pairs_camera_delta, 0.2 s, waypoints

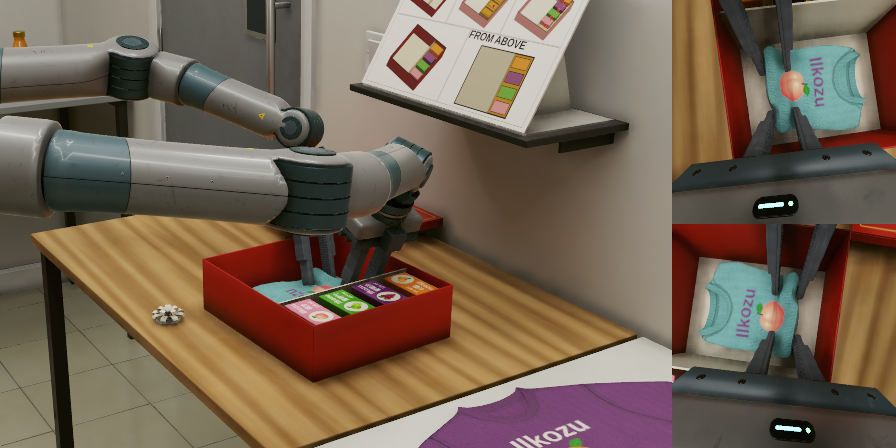R 31 115 1719, -29 80 53, 80 -11 59, 35. L -30 91 1788, 13 99 0, -80 11 -59, 34. Base. Camera 714, 2 -94 -33

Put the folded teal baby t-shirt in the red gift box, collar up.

R: position x=+1 y=+1 z=+2 rotation rx=-0.4 ry=+0.1 rz=-0.2 grip=-7 | L: position x=+2 y=+1 z=+2 grip=-6 | base forward=+0 left=+0 turn_left=+0.0
